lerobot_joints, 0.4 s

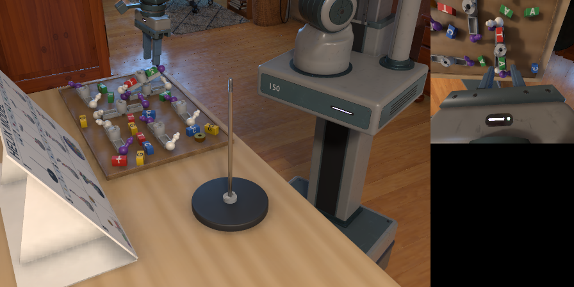R joints 26 29 -34 118 30 35 -69, 332 -366 111, 7 -7 -99, -20 -98 5, 36. Torso joints 490. Camera 1116 574 598, -63 -57 -54, -67 75 -1
{"j1.pos": 26.1, "j2.pos": 28.6, "j3.pos": -33.8, "j4.pos": 118.3, "j5.pos": 29.9, "j6.pos": 35.3, "j7.pos": -68.9, "grip.pos": 33, "t1.pos": 489.8}

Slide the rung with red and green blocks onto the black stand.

{"j1.pos": 27.9, "j2.pos": 30.9, "j3.pos": -31.6, "j4.pos": 118.5, "j5.pos": 32.2, "j6.pos": 32.7, "j7.pos": -70.3, "grip.pos": 33, "t1.pos": 489.8}
